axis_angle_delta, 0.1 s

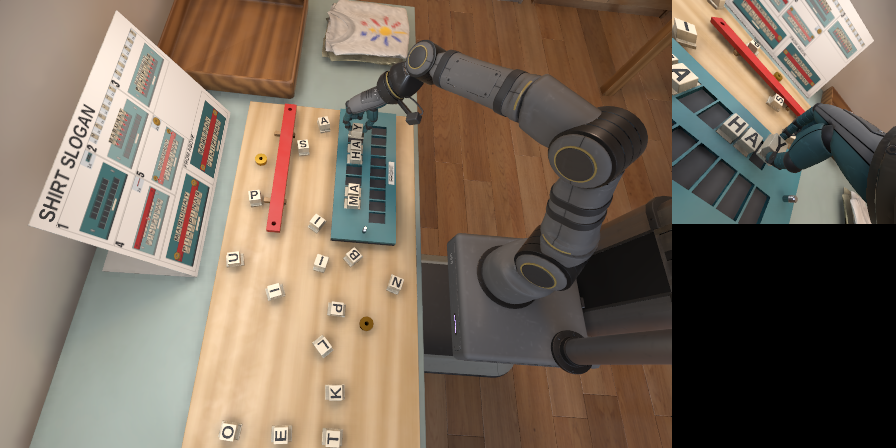R 440 -289 75, 0 1 -100, 100 0 0, 11, tips 14 23 105, 13 55 105, 5 37 54. Base. Camera 500 223 739, -4 -38 -93, -100 -7 7

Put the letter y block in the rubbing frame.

position: -0.1 -0.1 -0.6; rotation: 0.45 -0.35 -0.82 1.0; gripper: 0.0; thumb: 0.1 0.7 -0.1; index: 0.1 -0.7 -0.2; middle: 0.0 0.0 0.0
base: 0.0 0.0 0.0
